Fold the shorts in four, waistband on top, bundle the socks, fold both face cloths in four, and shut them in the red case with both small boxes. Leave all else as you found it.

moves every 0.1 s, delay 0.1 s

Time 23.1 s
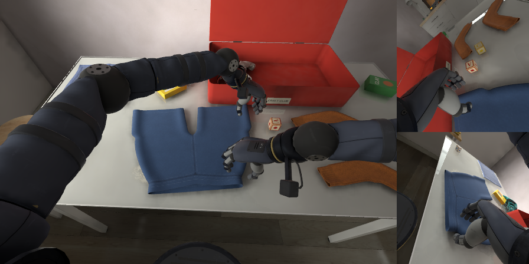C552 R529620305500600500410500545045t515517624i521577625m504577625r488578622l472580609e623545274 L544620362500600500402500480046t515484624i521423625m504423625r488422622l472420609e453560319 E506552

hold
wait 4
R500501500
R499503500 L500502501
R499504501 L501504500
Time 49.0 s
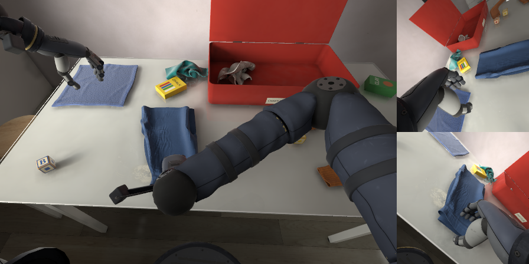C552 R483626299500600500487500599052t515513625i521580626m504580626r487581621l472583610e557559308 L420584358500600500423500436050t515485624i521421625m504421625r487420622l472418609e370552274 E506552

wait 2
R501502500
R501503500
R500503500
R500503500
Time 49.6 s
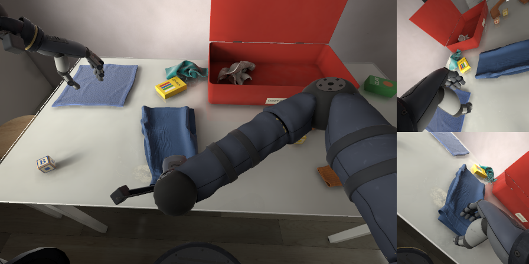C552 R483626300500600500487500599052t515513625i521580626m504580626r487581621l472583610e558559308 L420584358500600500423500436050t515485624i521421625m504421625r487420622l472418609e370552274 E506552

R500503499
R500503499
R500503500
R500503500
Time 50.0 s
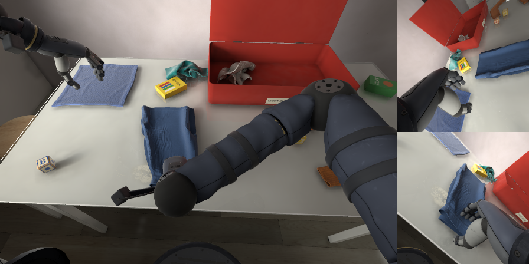C552 R483628300500600500487500599052t515513625i521580626m504580625r487581621l472583610e557560308 L420584358500600500423500436050t515485624i521421625m504421625r487420622l472418609e370552274 E506552

R500504500
R500503500
Ri500501500
Rt500503500i500499500m500499500r500494500l500494500
Rt501510499i500495500m500498500
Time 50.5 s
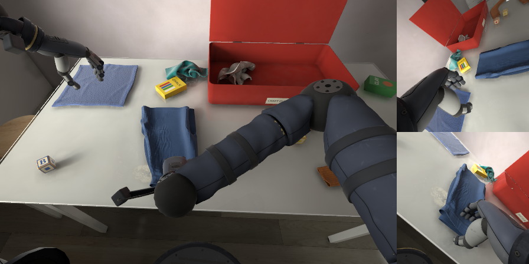C552 R483628300500600501487499599051t515513625i521579625m504580625r487580621l472583610e557560308 L420584358500600500423500436050t515485624i521421625m504421625r487420622l472418609e370552274 E506552

Rt500504499i500498500m500499500r500495500
Rt501510499i500494500m500497500r500497500l500497500
Rt500499500i500499500m500500501r500499500l500499500
Rt500506499i500496499m500498500r500498500l500498500
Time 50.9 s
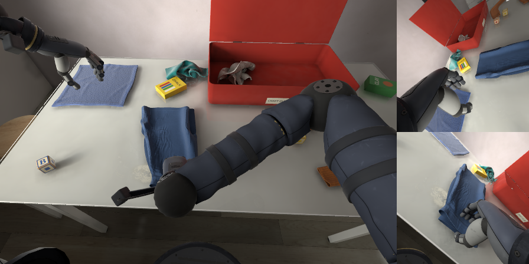C552 R483628300500600501487499599040t516522624i521577625m504578625r488574622l472576610e557560308 L420584358500600500423500436050t515485624i521421625m504421625r487420622l472418609e370552274 E506552

R501503499t501519495i500488498m500494499r500498500l500498500
Rt503532490i500481496m500491498
R500503499t504534486i499479495m500489498r500497500l500497500
Rt502521491i499484496m500491499r500495500l500495500
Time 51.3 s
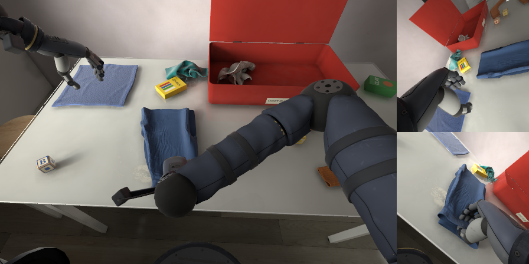C552 R483628300500600501487499599008t518544618i521564623m504570623r488572621l472574610e557560308 L420584358500600500423500436050t515485624i521421625m504421625r487420622l472418609e370552274 E506552

Rt500505499i500491498r500493500l500493500
R501503499t499498503i500494500m500498501r500494500l500494500
Rt499494504i500496500r500495500l500495500
Rt499492504i500497500m500500501r500496500l500496500
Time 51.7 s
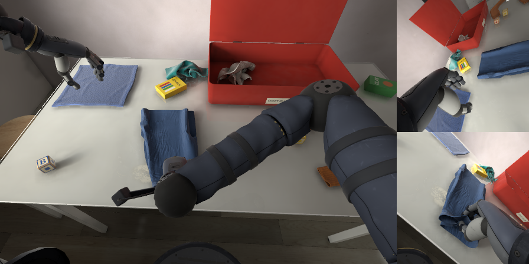C552 R483628300500600501487499599000t517549617i521562624m504564623r488565622l472567610e557560308 L420584358500600500423500436050t515485624i521421625m504421625r487420622l472418609e370552274 E506552

Rt499493503i500499500m500501501
R501503499t499489504i500502501m500502502r500501500l500501500
Rt498486504i500506502m500504502r500504500l500505500
Rt499486503i500506502r500505500l500506500
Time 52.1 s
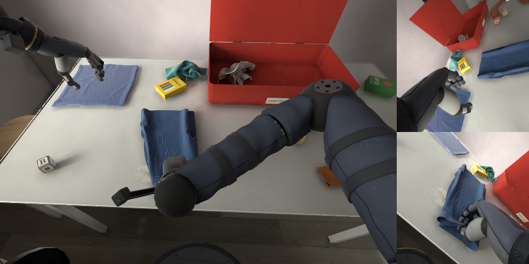C552 R483628300500600501487499599010t516538623i521561624m504564624r488563622l473565610e557560308 L420584358500600500423500436050t515485624i521421625m504421625r487420622l472418609e370552274 E506552

R500503500t499489501i501507501m500504501
Rt500493500i501507501m500504502
Rt500498500i501507501m500504502
Rt500501500i500507502m500504502
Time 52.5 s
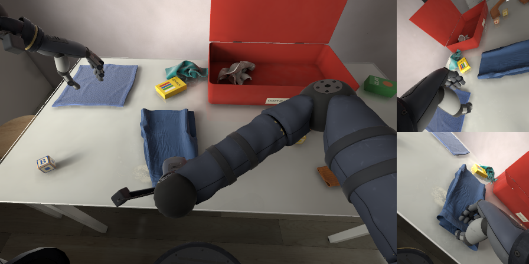C552 R483628300500600501486499599025t515525624i521564624m504566624r488567622l473570610e557560308 L420584358500600500423500436050t515485624i521421625m504421625r487420622l472418609e370552274 E506552

R501502500t501506499i500502501m500501501r500495500l500494500
Rt501516496i500495499m500498500
R501503501t502524492i500489496m500494498r500495500
Rt502521492i499488496m500494498
Rt503522490i499486496m500493498r500498500l500498500
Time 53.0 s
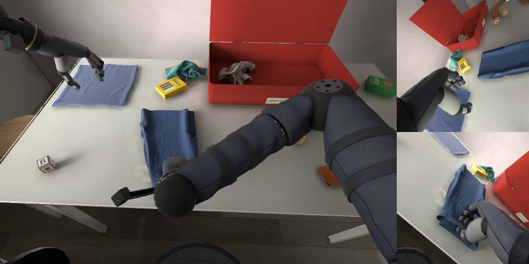C552 R483628300500600501486499599014t516535622i521564624m504565624r488563622l473565610e557560308 L420584358500600500423500436050t515485624i521421625m504421625r487420622l472418609e370552274 E506552

R500502499
R500503500t503516493m500495499r500498500l500498500
Rt502513494i500489496r500497500l500497500
Rt502515494i500487496m501494499r500496500l500497500
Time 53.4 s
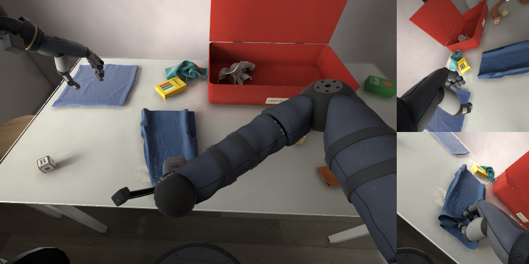C552 R483628300500600500486500599000t516545620i521560624m504560623r488560622l473562610e557560308 L420584358500600500423500436050t515485624i521421625m504421625r487420622l472418609e370552274 E506552

Rt502514494i500488496m501495499l500497500
Rt504524487i499482493m501492497
R500503499t504526485i499481492m500491496r500498500l500498500
R500502499t504527484i499480491
Rt504527484i498479491m500490496
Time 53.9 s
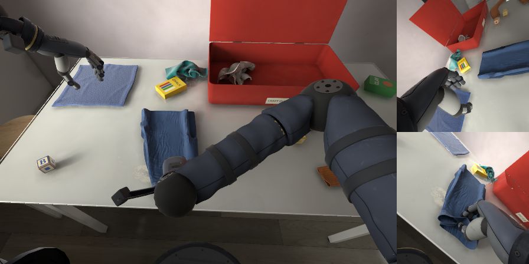C552 R483628300500600501487499599000t516545620i522559624m505558624r488557622l473558610e557560308 L420584358500600500423500436050t515485624i521421625m504421625r487420622l472418609e370552274 E506552

R500503500t503527484r500499500l500499500
Ri498478491r500499500
Rt505527484m501491497r500499500l500499500
Rr500499500l500499500
Rt506528483i503477490r500499500l500498500
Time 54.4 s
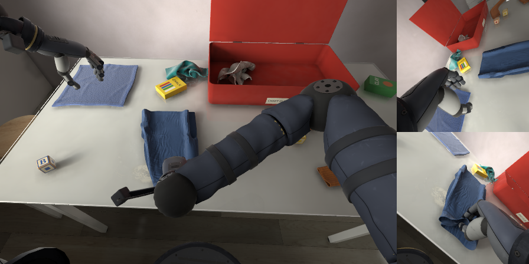C552 R483628300500600500486500599000t515546620i517560625m504556624r488555622l473557610e557560308 L420584358500600500423500436050t515485624i521421625m504421625r487420622l472418609e370552274 E506552

Rt506529483m501491496r500499500
Ri501477490
Rm500490496r500499500
hold
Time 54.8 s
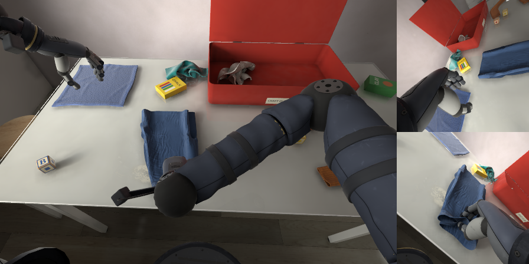C552 R483628300500600501487499599000t518546621i524559625m505556624r488554622l473555610e557560308 L420584358500600500423500436050t515485624i521421625m504421625r487420622l472418609e370552274 E506552

Rt502529482r500499500
Ri495477490l499499500
R500500500500500500500r500499500
R500499500t502530482i496476490
R501498500499500500500
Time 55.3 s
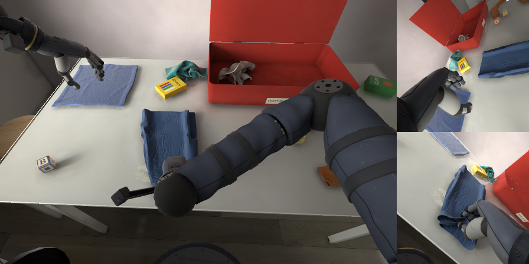C552 R483627300500600501487499599000t518546621i521560625m504554624r488553622l472554610e557560308 L420584358500600500423500436050t515485624i521421625m504421625r487420622l472418609e370552274 E506552

R501494500i499475489m501491496r500499500
R501490501t504530481i499474489l500499500
R500486502r500499500
R500484503t503531481
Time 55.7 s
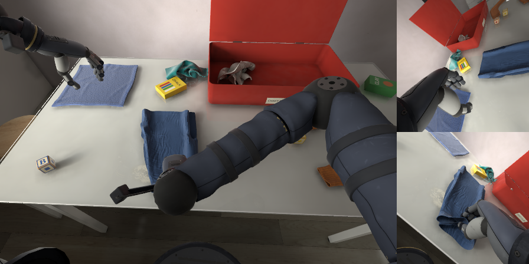C552 R483625300500600500487500599000t518547621i521560626m503554624r488552622l472554610e558558308 L420584358500600500423500436050t515485624i521421625m504421625r487420622l472418609e370552274 E506552

R500481504499500500500m501490495r500499500l500499500
R500480506i497474488
R500480508499500500500
R499481509498499500500
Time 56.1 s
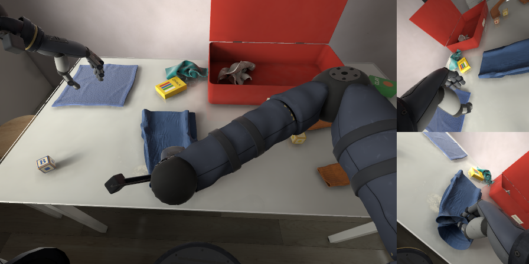C552 R483617302500600499486501599000t518547621i522560626m503554624r488551622l472553610e559554308 L420584358500600500423500436050t515485624i521421625m504421625r487420622l472418609e370552274 E506552

R499481511498499500500r500499500l500499500
R499482513498499500500t502532480
R500483515498499500500
R500485516498499500500
